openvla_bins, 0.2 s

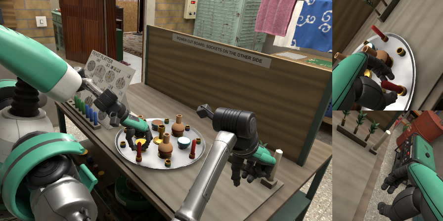R 191 170 614, -8 89 44, 83 -19 53, 23, tips 15 28 124, 24 66 125, 6 66 125, -10 40 66, -22 39 59. L -102 135 915, -4 88 47, -96 9 -26, 22, tips 15 -29 124, 24 -65 126, 6 -67 125, -10 -42 58, -21 -40 53. Base. Camera 620, 7 -89 -45

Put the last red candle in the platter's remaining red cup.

128 128 128 128 128 128 61 128 128 128 128 128 128 128 128 128 128 128 128 128 128 128 130 111 119 128 128 128 65 128 127 128 128 128 128 128 129 128 128 128 131 128 128 131 128 128 128
